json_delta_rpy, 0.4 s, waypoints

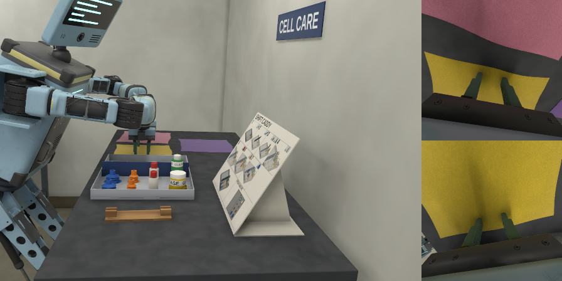R 400 117 13, 0 0 -100, 100 6 0, 41. L 388 327 14, 0 0 -100, 100 5 0, 41. Base. Camera 572 -1493 462, 7 97 -22, 100 -6 5

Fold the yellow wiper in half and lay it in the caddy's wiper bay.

{"right": {"position": {"x": 0.0, "y": 0.0, "z": -3.0}, "grip": 0.31}, "left": {"position": {"x": -0.8, "y": 0.5, "z": -3.0}, "rotation": {"roll": -0.2, "pitch": 0.2, "yaw": 0.0}, "grip": 0.31}, "base": {"forward": 0.0, "left": -0.2, "turn_left": 0.0}}
